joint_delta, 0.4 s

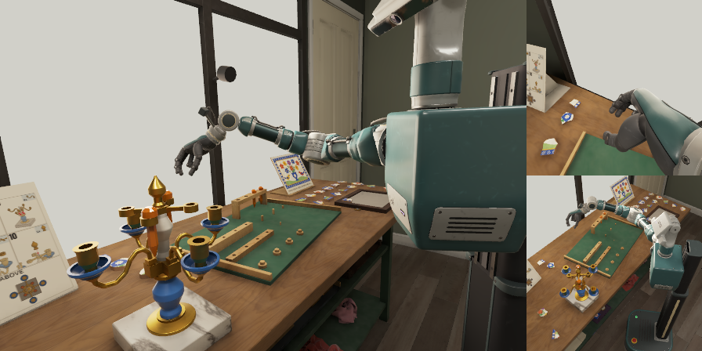R joints 74 59 -53 80 76 -64 47, 679 -323 242, 19 49 -85, 94 -35 0, 37, tips 15 21 124, 24 73 125, 6 73 125, -10 40 66, -21 39 60. Torso joints 632. Base. Camera 248 553 399, 19 -96 -19, -98 -18 -4

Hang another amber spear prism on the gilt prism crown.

R521537455514380455633501t500500500i500500500m500500500r500500499l500499499 B500500500
